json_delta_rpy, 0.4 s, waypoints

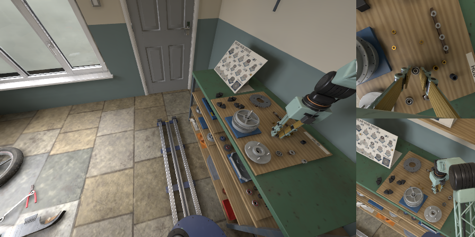R 738 229 42, 0 0 -100, 59 -81 0, 31. Camera 25 272 647, 38 52 -77, 81 -59 0

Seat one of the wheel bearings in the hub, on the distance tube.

{"arm": {"position": {"x": -6.4, "y": 9.3, "z": 64.0}, "grip": 0.13}}
